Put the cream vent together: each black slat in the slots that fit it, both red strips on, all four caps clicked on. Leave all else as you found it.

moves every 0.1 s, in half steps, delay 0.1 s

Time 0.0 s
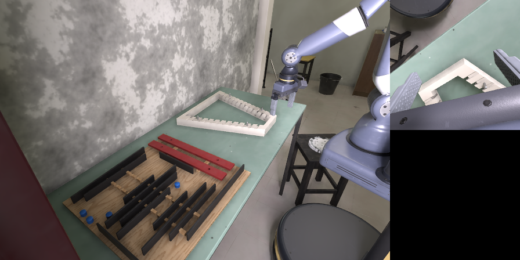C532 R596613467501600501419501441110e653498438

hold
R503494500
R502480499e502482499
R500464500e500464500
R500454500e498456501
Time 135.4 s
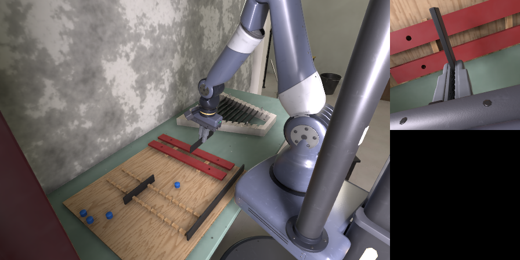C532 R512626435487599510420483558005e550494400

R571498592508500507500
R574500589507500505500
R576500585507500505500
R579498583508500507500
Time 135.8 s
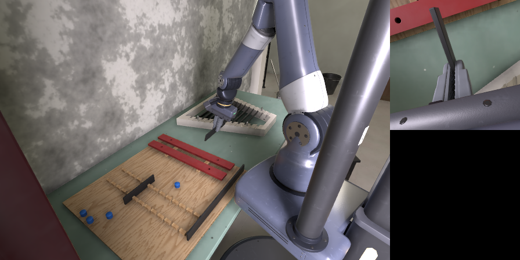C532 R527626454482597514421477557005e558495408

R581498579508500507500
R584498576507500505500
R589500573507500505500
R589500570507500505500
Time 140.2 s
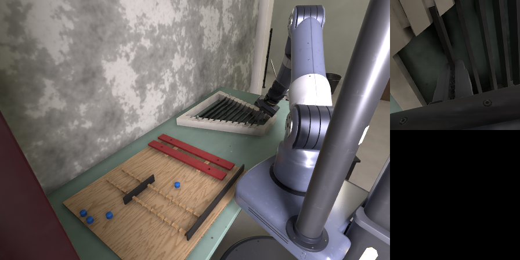C532 R581648506466591523426459552005e593523447

R502498499500500500510
R502498499500500500507
hold
hold
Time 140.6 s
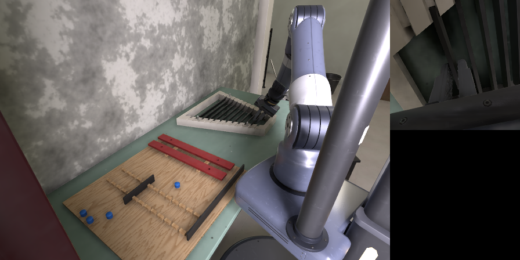C532 R581648506466591523426459552012e593523447

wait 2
R505484493
R511466488
R515448480
R509440473499500498508
R485446456498500497500
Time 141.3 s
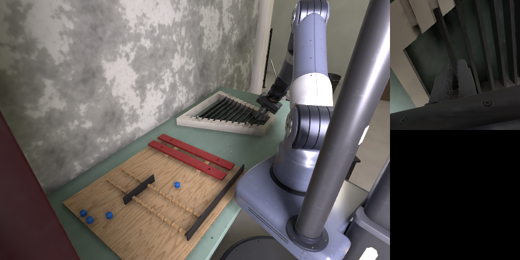C532 R583642504466591523426459552012e594518443

R457458440498500497500
R437476430496500495500
R425488429495500494500
R417494428495500494500
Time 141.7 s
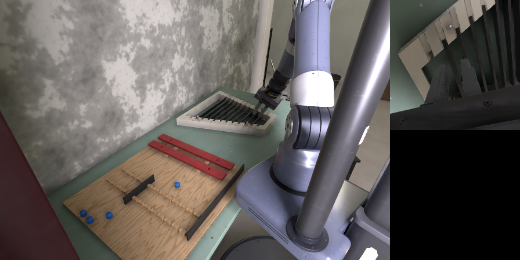C532 R573632491469593521424462553020e585505431

R414496428495500494500
R413498426495500494500
R414498428495500494500
R416498426495500494500
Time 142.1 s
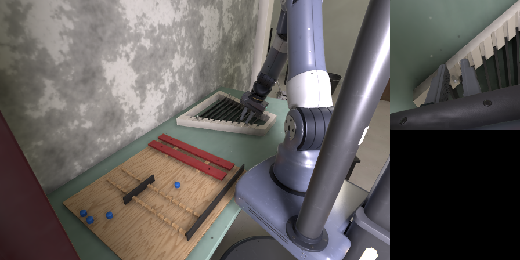C532 R557632477473595519423467555020e576501426

R415498425495502494500
R413498426493502495500
R413498426493500495500
R417498428495500494500
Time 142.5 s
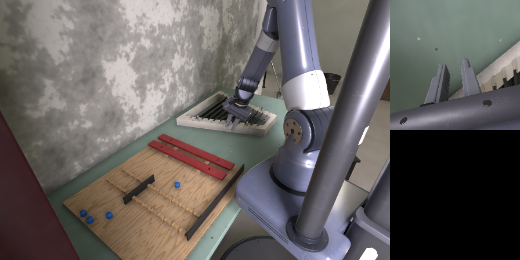C532 R538631461478596516422473556020e564498418

R416498426495500494500
R413498426493502495500
R414496428493502495500
R416496426495502494500
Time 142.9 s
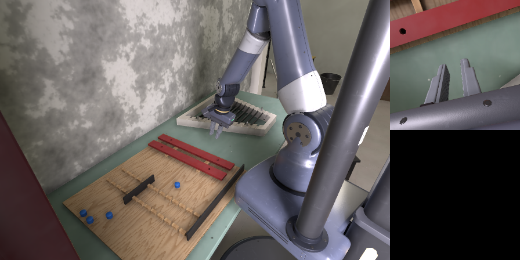C532 R520631445483598512420479557020e553497410

R416496426495500494500
R413498426493500495500
R414498428493502495500
R416498426493502495500
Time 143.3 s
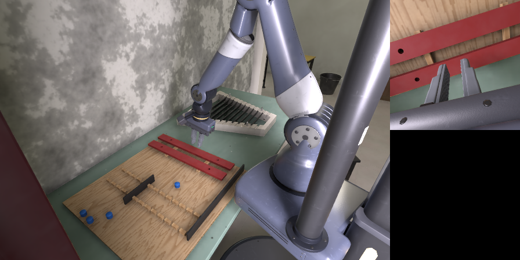C532 R501630430488599509420485557020e542498401

R414496428493502495500
R415496429493500495500
R417496428495500494500
R416496426495500494500
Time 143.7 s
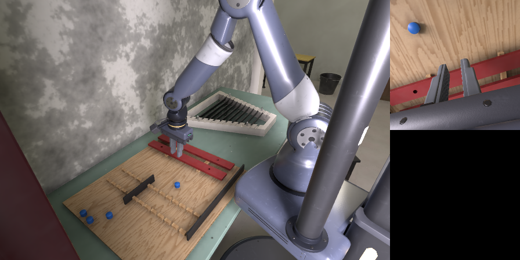C532 R481630412494600505419492559020e529502392

R417498428493500495500
R424504433495500497500
R427510438495500497500
R436522446496500495500
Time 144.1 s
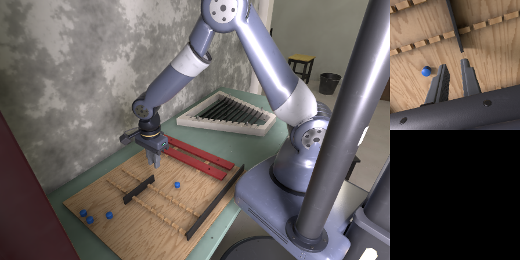C532 R463631397498600503419497559020e519510385

R451532457498502497500
R472536474
R490532490498500501500
R500518500
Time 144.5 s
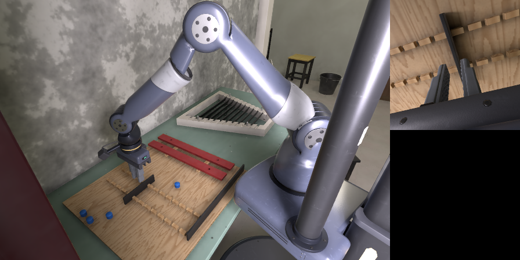C532 R454637389501600501420500560020e512516382

R503504500
hold
hold
hold
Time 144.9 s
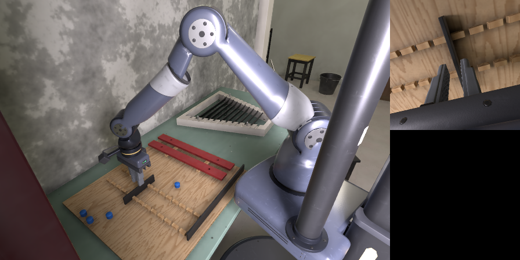C532 R454639389500600501420500560020e511517383

hold
R502498503
hold
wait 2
R503510500
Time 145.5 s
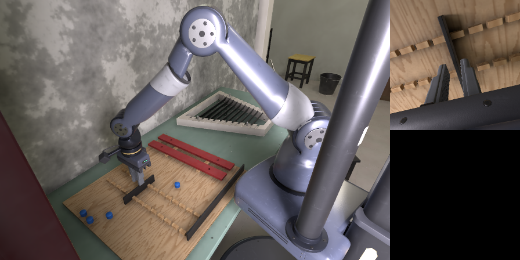C532 R454639390500600501420500560020e511517383

R503522500
R503530500
R502530499
R502526499
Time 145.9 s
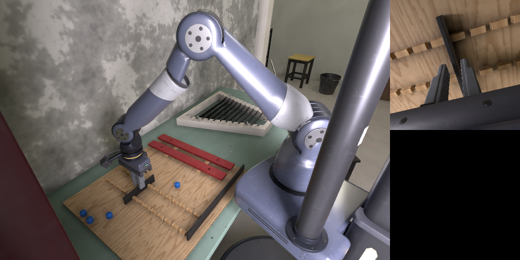C532 R454644390500600501420500560020e509520383

R502520499500500500500
R501510502
hold
hold
